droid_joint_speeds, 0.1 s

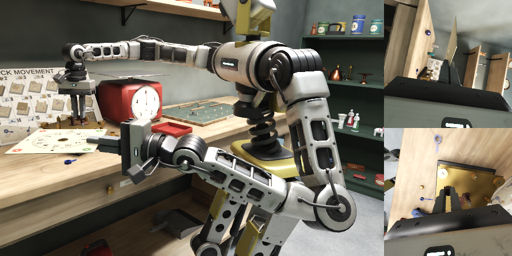R joints 97 39 -101 71 -83 86 -40, 548 -263 132, 0 0 -100, 95 -32 0, 12. L joints -4 32 -7 125 49 -23 77, 486 171 170, 86 -50 0, 0 0 100, 1. Torso joints 435. Base. Camera 459 773 370, -29 -92 -27, -96 29 3

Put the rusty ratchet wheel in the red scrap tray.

[0.01, 0.02, 0.00, 0.05, 0.00, 0.00, 0.03, 1.00, -0.02, 0.01, 0.02, 0.02, 0.00, 0.01, 0.00, 1.00, 0.000, -0.023, 0.000, 0.04]
